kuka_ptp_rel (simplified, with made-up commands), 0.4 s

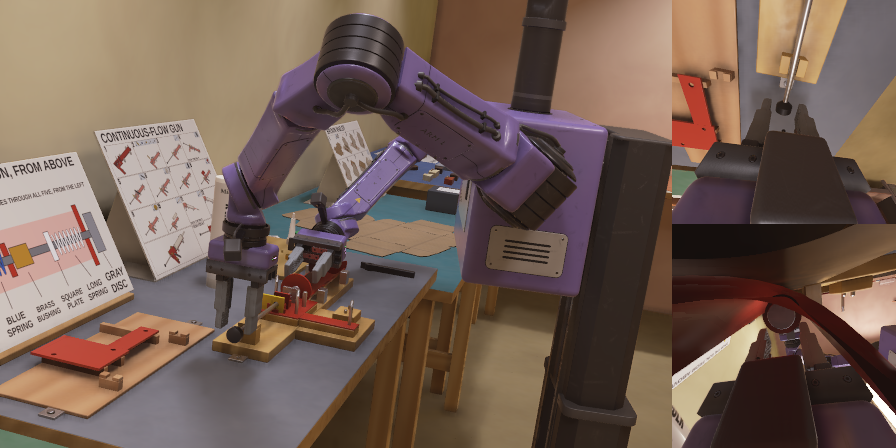R joints 108 74 30 119 26 -41 52, 391 -149 69, 18 95 -26, -98 19 0, 42. L joints 124 31 39 113 -54 -62 -21, 450 153 62, 0 1 -100, -98 18 0, 36. Torso joints 770. Base. Camera 228 1367 492, 7 -98 -21, -99 -10 12

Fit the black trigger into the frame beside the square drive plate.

R: PTP_REL {A1 23.24, A2 11.24, A3 -14.41, A4 -1.09, A5 -24.73, A6 -14.26, A7 23.85}
L: PTP_REL {A1 3.40, A2 0.57, A3 0.05, A4 -3.82, A5 7.16, A6 -4.44, A7 5.91}
